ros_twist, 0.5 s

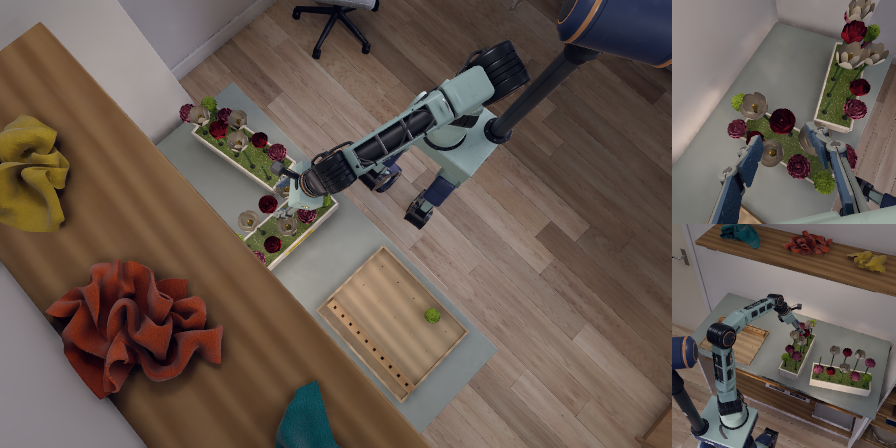R 564 -183 336, 31 -40 -86, -79 -61 0, 67. Base. Camera 647 80 1260, -13 -12 -98, -66 75 0

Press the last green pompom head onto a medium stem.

twist: {linear: {x: 0.040, y: 0.222, z: -0.069}, angular: {x: 0.02, y: 0.02, z: 0.36}}
gripper: {position: 0.064}
cmd_vel: {linear: {x: 0.000, y: 0.000}, angular: {z: 0.000}}
